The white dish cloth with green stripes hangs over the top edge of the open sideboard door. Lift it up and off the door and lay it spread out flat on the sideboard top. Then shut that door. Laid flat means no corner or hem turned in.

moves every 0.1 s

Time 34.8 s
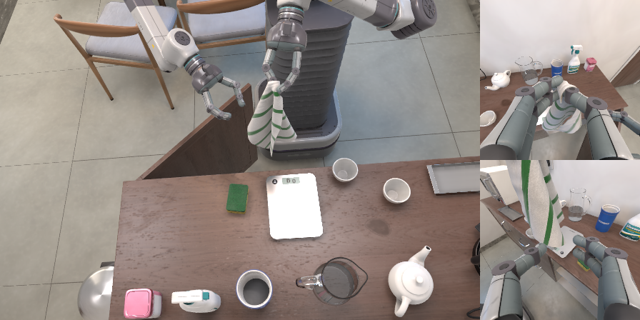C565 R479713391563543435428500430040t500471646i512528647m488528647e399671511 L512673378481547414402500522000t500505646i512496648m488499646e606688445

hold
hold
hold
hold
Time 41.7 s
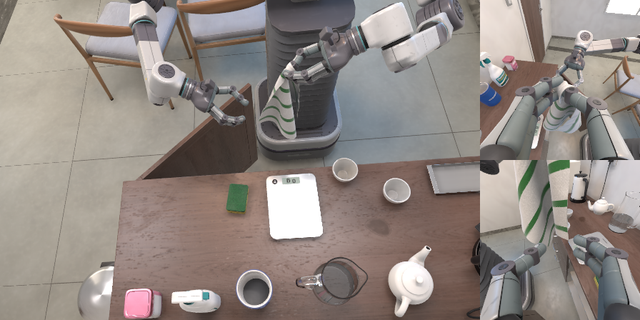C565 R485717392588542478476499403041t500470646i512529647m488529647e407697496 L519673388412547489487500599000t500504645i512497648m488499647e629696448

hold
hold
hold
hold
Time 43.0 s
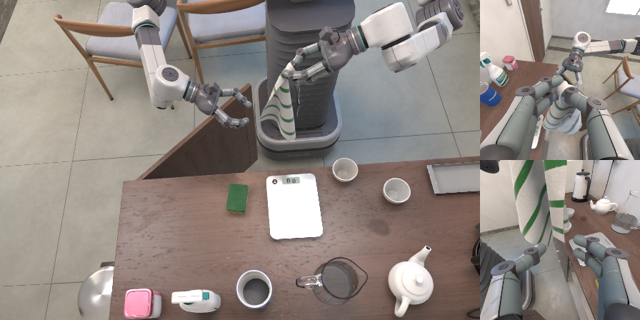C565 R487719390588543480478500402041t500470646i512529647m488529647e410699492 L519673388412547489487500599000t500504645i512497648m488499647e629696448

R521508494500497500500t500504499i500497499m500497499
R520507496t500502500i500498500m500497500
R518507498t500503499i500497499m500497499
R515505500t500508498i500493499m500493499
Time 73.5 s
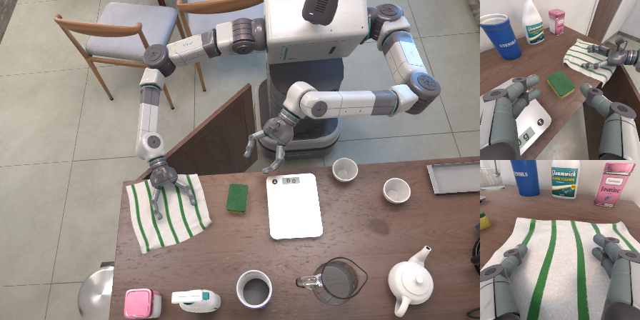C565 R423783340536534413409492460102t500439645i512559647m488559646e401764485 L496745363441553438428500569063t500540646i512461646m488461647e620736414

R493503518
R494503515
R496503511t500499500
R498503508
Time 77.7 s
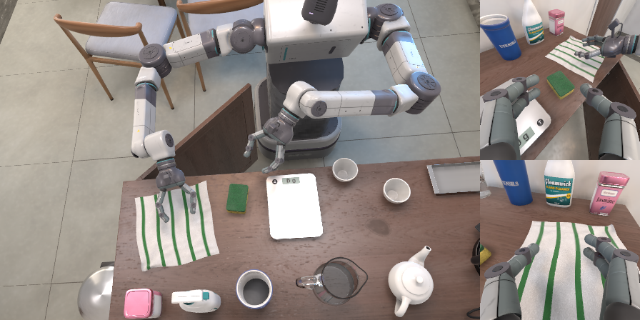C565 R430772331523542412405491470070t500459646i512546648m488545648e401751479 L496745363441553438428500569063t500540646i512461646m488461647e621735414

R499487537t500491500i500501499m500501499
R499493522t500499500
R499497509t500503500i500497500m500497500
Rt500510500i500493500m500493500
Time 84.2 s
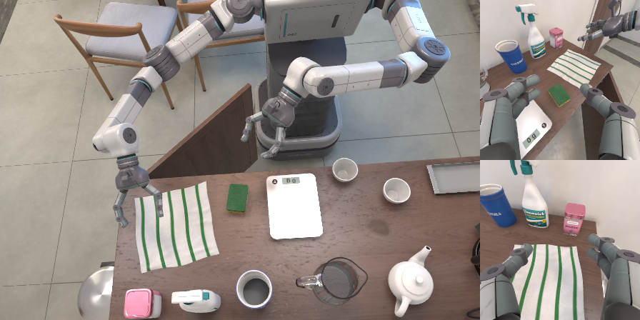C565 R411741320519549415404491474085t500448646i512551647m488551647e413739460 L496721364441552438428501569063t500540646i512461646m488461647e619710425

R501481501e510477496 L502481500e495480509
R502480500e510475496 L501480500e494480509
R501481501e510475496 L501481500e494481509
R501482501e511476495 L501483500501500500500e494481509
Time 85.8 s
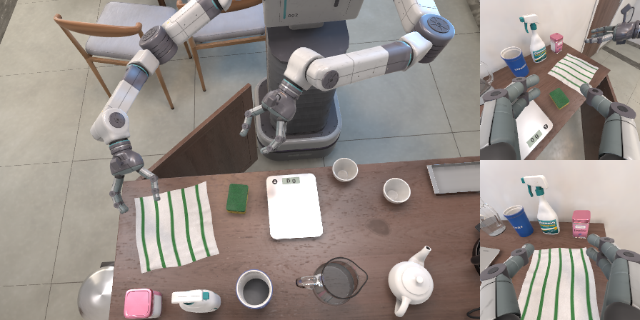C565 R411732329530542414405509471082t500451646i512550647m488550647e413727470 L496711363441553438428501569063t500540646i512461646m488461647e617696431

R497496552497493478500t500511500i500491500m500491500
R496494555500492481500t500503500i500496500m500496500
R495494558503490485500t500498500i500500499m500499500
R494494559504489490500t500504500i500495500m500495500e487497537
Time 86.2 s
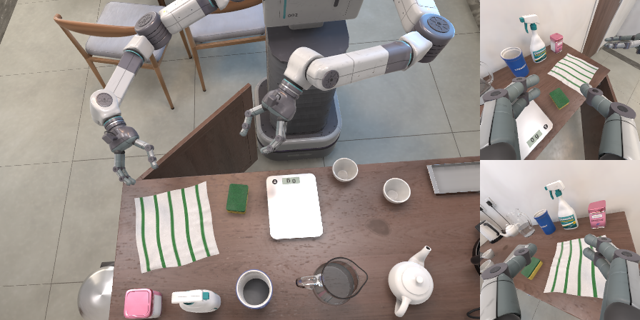C565 R410730354551530419415535460074t500454646i512546647m488545647e406730489 L496711363441553438428501569063t500540646i512461646m488461647e617696431

R495498560506489496500t500499500i500497500m500498500e493505532
R496502561507489501500t500500499i500498500e500517526
R496511564508490505500t500509499i500492499m500492499e506527527
R497520565508492509500t500505500i500496500m500497500e507526532
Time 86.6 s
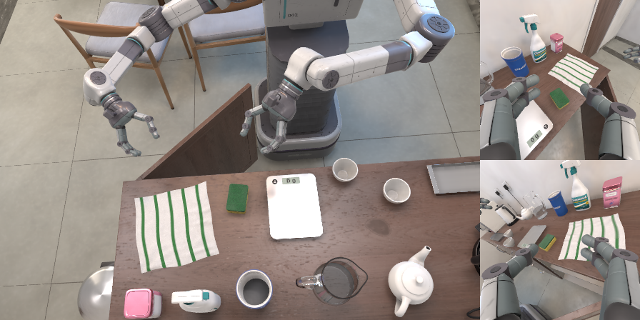C565 R409733379560539430421538452062t500460645i512539646m488539647e405735503 L496711363441553438428501569063t500540646i512461646m488461647e617696431

R500530564507495512500t500506500i500495500m500495500
R503537561506497513500t500500501i500499500m500499500
R505543556504500512500
R506547552502502512500t500501500
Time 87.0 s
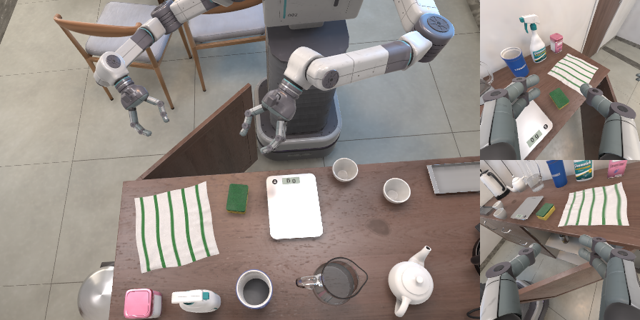C565 R411750403553553434416527453058t500461646i512537646m488537647e411746522 L496711363441553438428501569063t500540646i512461646m488461647e617696431

R508551549500504511500t500501500i500499500
R510554547499505510500t500502499m500499500
R511554543498506509500t500504499i500497500m500497500
R512558543497506509500t500501500i500499500m500498500
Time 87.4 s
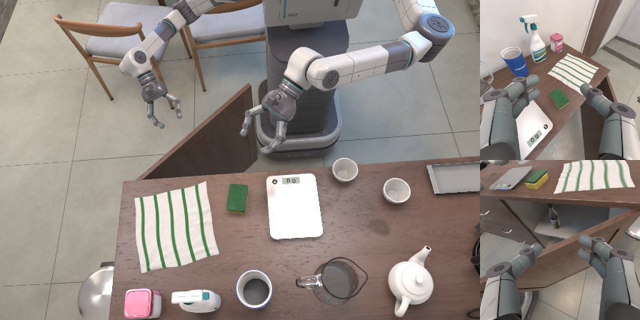C565 R415774422539559429409513460054t500464645i512536646m488536647e428758545 L496711363441553438428501569063t500540646i512461646m488461647e617696431

R513555538496507508500t500502500i500498500m500498500
R514554535496507507500t500500501i500500501m500499500
R517548527496507506500i500499500
R519536515497505504500
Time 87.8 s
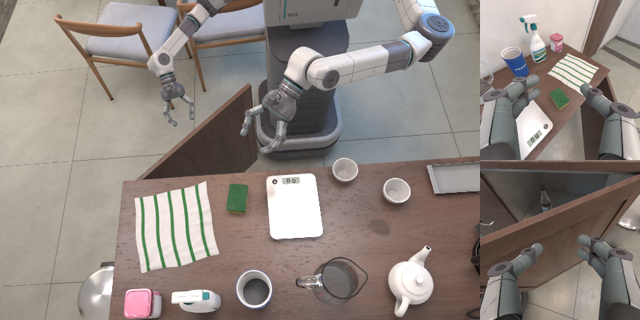C565 R422795434526558423405502469053t500465646i512535647m488535647e450764560 L496710363441553438428501569063t500540646i512461646m488461647e617696431

R522524501498504502500
R524513490499503502500
R526504481499502501500
R527500477500502500500t500500499
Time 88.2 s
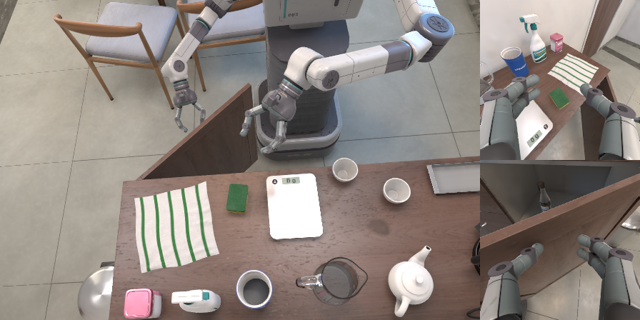C565 R431801429522557421404499473051t500467646i512534647m488535647e458767561 L496711363442553438428501569063t500540646i512461646m488461647e617696431

R529498474500503500500e501512484
R531497469500504500500t500497500e502515479
R532497465500505500500e503517475 L502498501
R532498462500505500500t500497501e504519470
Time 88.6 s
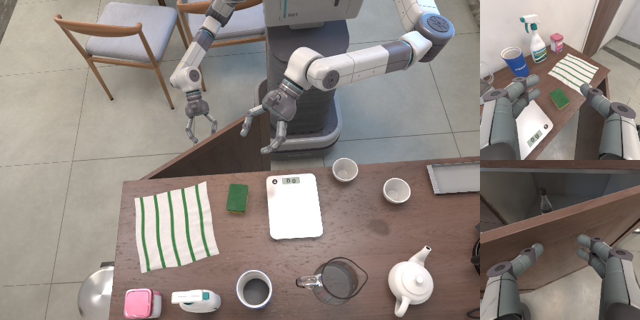C565 R443801414517558420402499479052t500465645i512534647m488535647e458772554 L496710363442553438428501569063t500540646i512461646m488461647e617696431

R531498459500505500500e507522464
R527498458500506500500t500499500e511522460
R525498456500506500500e514521457
R522498457500505500500t500501500e515518456
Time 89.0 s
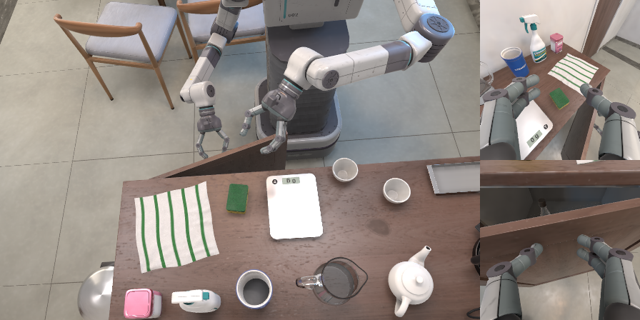C565 R452801398511557419401500486053t500464645i512534647m488535647e462781538 L496711363442553438428501569063t500540646i512461646m488461647e617696431

R518498461500505500500e514515458
R514498466500504500500e513511463
R510498472500503500500
R508497478500503500500
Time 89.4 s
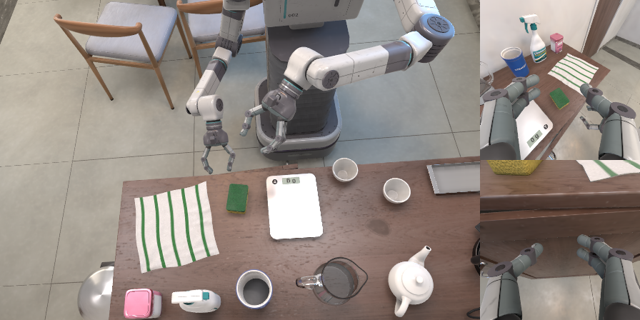C565 R458801381506558418400500492053t500465646i512534647m488535647e467786522 L496710363442553438428501569063t500540646i512461646m488461647e617696431

R505498484
R505498487500502500500
R503498490
R503498494
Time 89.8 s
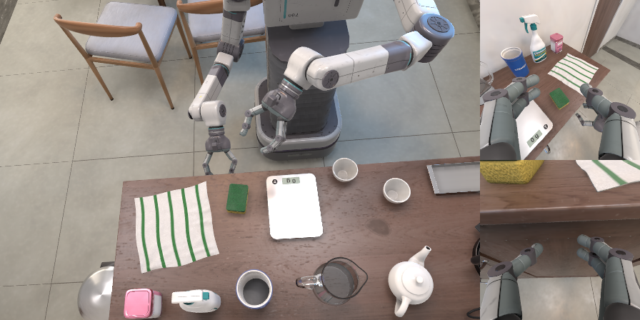C565 R459801376504558418400500494053t500465646i512534647m488535647e468787516 L496711363442553438428501569063t500540646i512461646m488461647e617696431

R501498498
hold
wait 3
R501499500
R501500499
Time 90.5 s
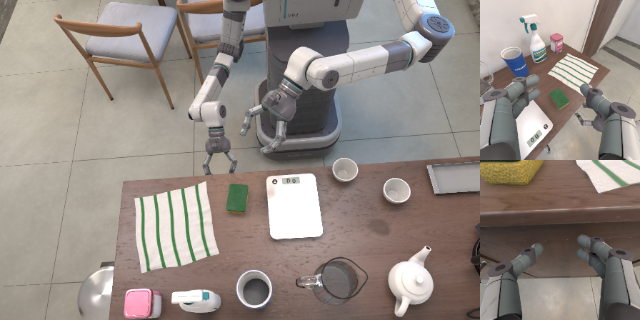C565 R459801375504558418400500494053t500465646i512534647m488535647e468787515 L496710363442553438428501569063t500540646i512461646m488461647e617696431

hold
R501498501
hold
Rt500499500i500501500m500501500 Lt500501500i500499500m500499500
R501497505e505501502 L503499504
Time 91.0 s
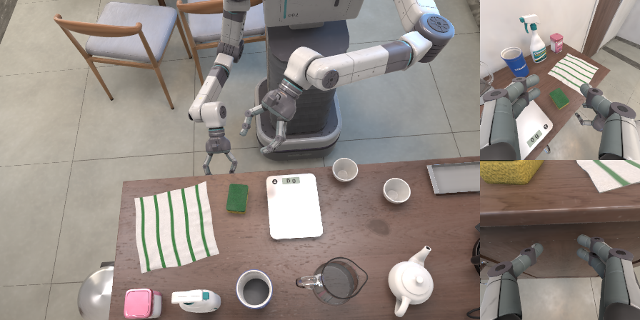C565 R459801375504558418400500494053t500465646i512534647m488535647e468787515 L496710363442553438428501569063t500541646i512460646m488461647e617696431

R500495511t500498500i500502500m500502500 L507500507t500502500i500498500m500498500
R499492521t500497500i500503500m500503500 L512501514t500503500i500497500m500497500
R497488529t500498500i500502500m500502500 L517501519t500502500i500498500m500498500
R494483538t500494500i500506500m500506500e499495532 L523503526t500504500i500495500m500495500
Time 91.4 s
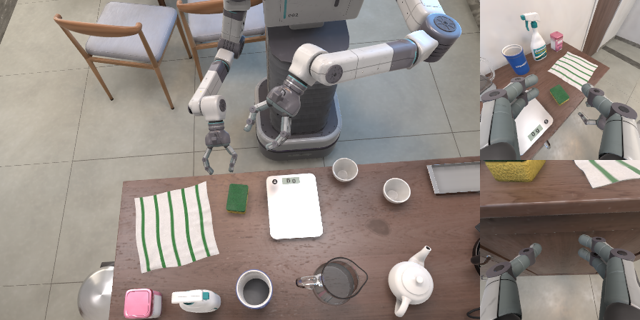C565 R459799383504558418400500494057t500462646i512537646m488537647e469786522 L500711367441553438428501569068t500543646i512458646m488458647e623696432

R492479544t500498500i500502500m500502500 L528506531t500502500i500498500m500498500
R492478543t500493500i500507500m500507500 L528506532t500505500i500495500m500494500
R491478539t500498500i500502500m500502500 L525506530501500500500t500502500i500498500m500498500
R492482529t500494500i500506500m500506500e499493523 L519505522t500504500i500496500m500496500
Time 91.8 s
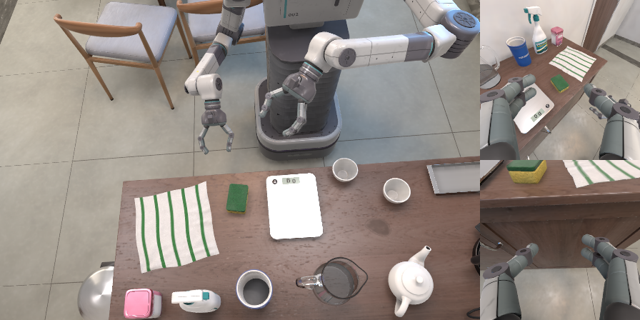C565 R456790400504557418400500494068t500457646i512542647m488542647e467782538 L512714379441552438428500569076t500547646i512454646m488454647e636697435

R495489518e502496513 L512503514t500503500i500497500
R498494509500501500500e501499506 L507501507
L503499503
hold
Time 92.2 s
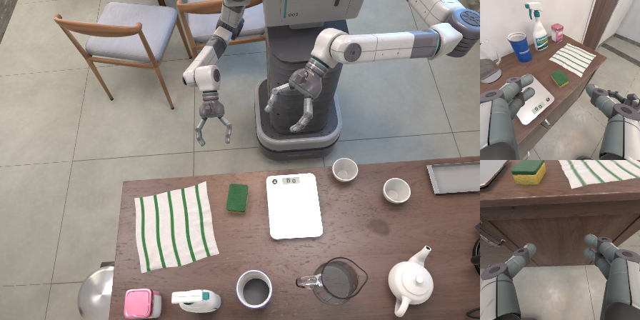C565 R455787405504558418400500495075t500453646i512546647m488546647e468781542 L515716383442553438428500569081t500550646i512452646m488452647e640698436

hold
hold
hold
hold
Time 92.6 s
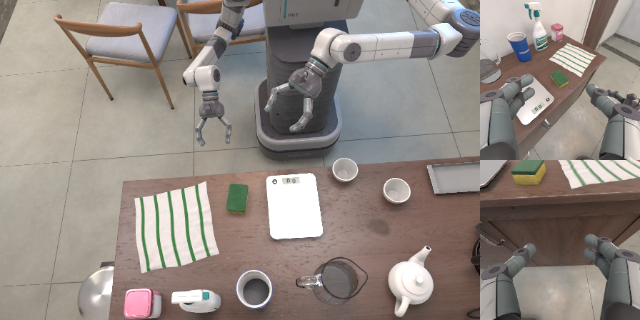C565 R455787405504558418400500495076t500453646i512546647m488546647e468781542 L515716383442553439428500569081t500550646i512452646m488452647e640698436

hold
hold
hold
hold
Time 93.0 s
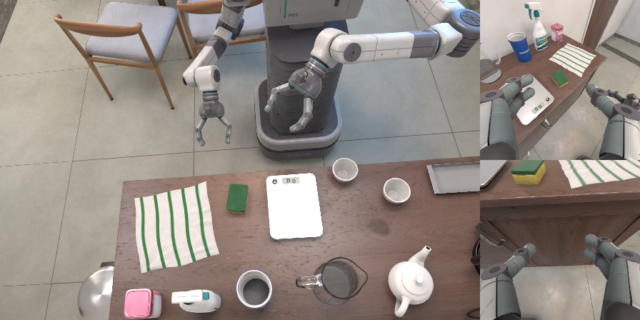C565 R455788405504558418400500495076t500453646i512546647m488546647e468781542 L515716383442553439428500569081t500550646i512452646m488452647e640698436

done
